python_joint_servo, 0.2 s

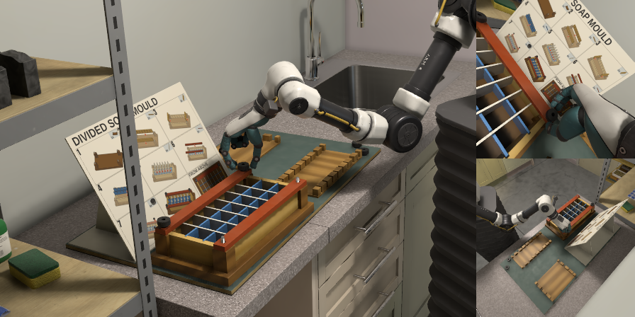R joints 28 2 93 -20 -91 30, 548 -302 112, -1 0 -100, 80 -60 0, 32, tips 15 23 124, 24 70 125, 7 70 125, -10 41 64, -22 40 58. Torso joints 451. Base. Camera 1240 1172 815, -39 -84 -39, -90 44 -6
arm.servo_j([0.496, 0.030, 1.625, -0.342, -1.583, 0.532])
arm.gripper.move(0.032)
arm.move_thumb(0.015, 0.023, 0.124)
arm.move_index(0.024, 0.070, 0.125)
arm.move_middle(0.007, 0.070, 0.125)
arm.move_ring(-0.010, 0.041, 0.064)
arm.move_little(-0.022, 0.040, 0.058)
torso.move(0.451)
base.move(0.000, 0.000, 0.000)

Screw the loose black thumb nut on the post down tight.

arm.servo_j([0.449, 0.184, 1.734, 0.093, -1.538, 0.143])
arm.gripper.move(0.031)
arm.move_thumb(0.015, 0.024, 0.124)
arm.move_index(0.023, 0.070, 0.125)
arm.move_middle(0.007, 0.069, 0.125)
arm.move_ring(-0.010, 0.041, 0.065)
